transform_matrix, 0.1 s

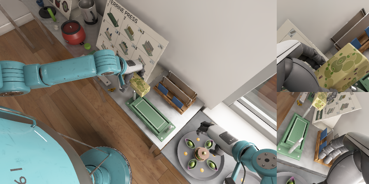R 481 -244 203, 0 0 -100, 35 94 0, 55, tips 15 12 124, 24 81 125, 6 82 125. L 472 130 187, 0 0 -100, -100 1 0, 44, tips 15 -17 124, 23 -76 126, 6 -76 125. Base. Camera 233 -136 788, 31 31 -90, 73 -68 2
right matrix: -0.936 0.353 -0.003 0.481 0.353 0.936 0.001 -0.244 0.003 0.000 -1.000 0.203; gripper: 0.055; thumb: 0.015 0.012 0.124; index: 0.024 0.081 0.125; middle: 0.006 0.082 0.125
left matrix: -0.007 -1.000 -0.001 0.472 -1.000 0.007 0.004 0.130 -0.004 0.001 -1.000 0.187; gripper: 0.044; thumb: 0.015 -0.017 0.124; index: 0.023 -0.076 0.126; middle: 0.006 -0.076 0.125
base: 0.000 0.000 0.000

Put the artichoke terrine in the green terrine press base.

right matrix: -0.936 0.353 -0.003 0.481 0.353 0.936 0.002 -0.243 0.003 0.001 -1.000 0.203; thumb: 0.015 0.011 0.124; index: 0.023 0.082 0.125
left matrix: -0.007 -1.000 -0.004 0.465 -1.000 0.007 -0.004 0.067 0.004 0.004 -1.000 0.188; gripper: 0.029; thumb: 0.016 -0.034 0.121; index: 0.023 -0.066 0.124; middle: 0.006 -0.067 0.123
